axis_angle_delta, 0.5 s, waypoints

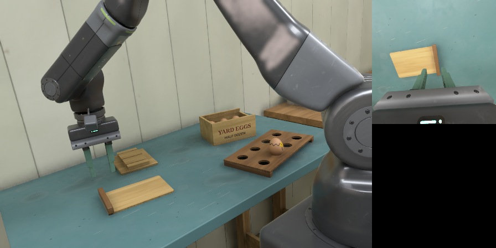R 550 251 95, 0 -1 -100, 23 97 -1, 36. Base. Camera -143 460 405, 79 -53 -30, -59 -80 -11

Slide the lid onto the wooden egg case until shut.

position: -0.2 1.1 -3.2; rotation: 0.10 0.00 0.99 3.9
base: 0.0 0.0 0.0
